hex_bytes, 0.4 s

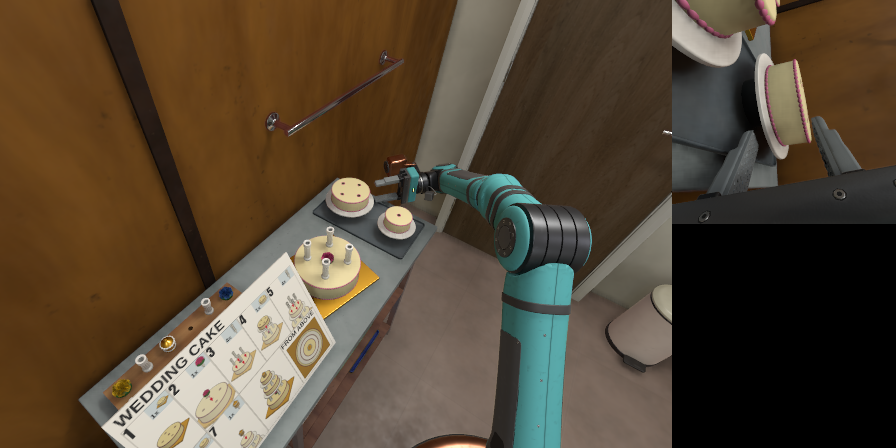R 173 705 820, -97 10 -22, -10 -99 -2, 56. Camera 763, 4 72 69, 100 -6 0

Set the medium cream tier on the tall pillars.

80181D9318007FF8007E2
